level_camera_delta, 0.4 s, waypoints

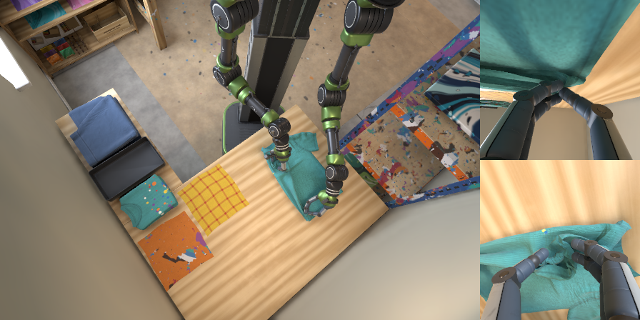R 279 1350 407, 1 99 -13, -38 12 92, 34, tips 0 -26 145, 12 25 146, -12 25 146. L 420 1360 176, -58 71 -40, 57 0 -82, 0, tips 0 7 145, 12 -4 147, -12 -3 146. Base. Camera 1399, 7 95 30, 100 -7 0

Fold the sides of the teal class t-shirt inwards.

R499519500501500500499t500499500i500500500m500501501 L500500500t500475485i500521488m500520489 B500500500
